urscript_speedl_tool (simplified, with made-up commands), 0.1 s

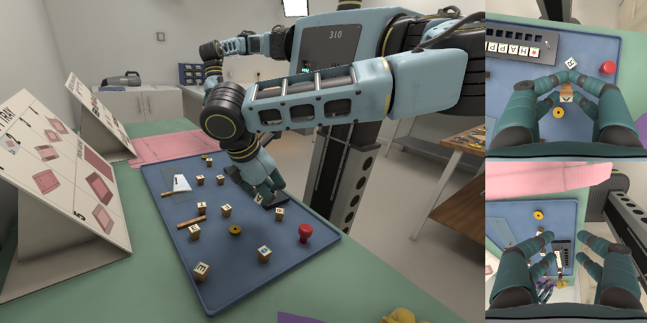R -75 207 826, 18 94 -29, 86 0 52, 30, tips 19 -24 131, 19 23 131, -19 23 131, -19 -23 131. L 64 268 403, 39 86 34, 64 2 -76, 0, tips 18 8 127, 19 -3 125, -19 -14 130, -19 15 130. Base. Camera 374, 2 44 90, 100 -6 0

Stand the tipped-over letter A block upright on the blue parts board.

right: speedl(in_tool([0.000, 0.000, 0.000, 0.00, 0.00, 0.00]), a=5)
right: rq_move(185)
right: set_thumb([0.000, 0.000, 0.000])
right: set_index([0.000, 0.000, 0.000])
right: set_middle([0.000, 0.000, 0.000])
right: set_ring([0.000, 0.000, 0.000])
left: speedl(in_tool([-0.013, 0.045, 0.005, -0.51, -0.70, 1.31]), a=5)
left: rq_move(255)
left: set_thumb([0.000, 0.000, 0.000])
left: set_index([0.000, 0.000, 0.000])
left: set_middle([0.000, 0.000, 0.000])
left: set_ring([0.000, 0.000, 0.000])
set_base([0.000, 0.000, 0.00])
